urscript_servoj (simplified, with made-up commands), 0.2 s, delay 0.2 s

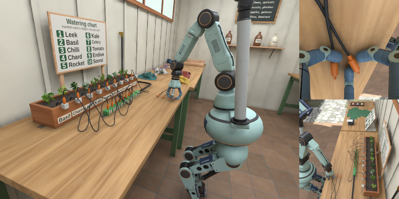R joints 18 11 134 21 31 168, 291 -67 0, -3 14 -99, -91 40 9, 27, tips 0 -21 131, 19 11 132, -19 11 133. Torso joints 186. Base. Camera 59 1074 418, 32 -88 -35, -93 -36 6
servoj([0.3093, 0.1941, 2.3304, 0.3642, 0.5427, 2.9275])
rq_move(206)
set_thumb([0.000, -0.021, 0.131])
set_index([0.019, 0.011, 0.132])
set_middle([-0.019, 0.011, 0.133])
set_torso([0.186])
set_base([0.000, 0.000, 0.0000])

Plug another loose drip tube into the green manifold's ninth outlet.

servoj([0.3030, 0.2016, 2.3298, 0.3539, 0.5387, 2.9420])
rq_move(225)
set_thumb([0.000, -0.016, 0.132])
set_index([0.013, 0.008, 0.132])
set_middle([-0.013, 0.007, 0.132])
